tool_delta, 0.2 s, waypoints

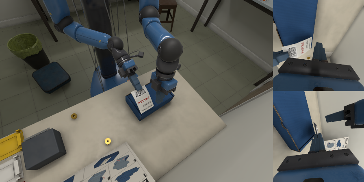R 42 509 309, 50 42 -76, 23 -91 -35, 0. L 131 497 245, 2 94 -33, 55 -29 -79, 0. Base. Camera 1453, 6 87 50, 100 -6 0

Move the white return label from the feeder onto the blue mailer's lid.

R532492502495501500499 L500500500500500500502 B500500500
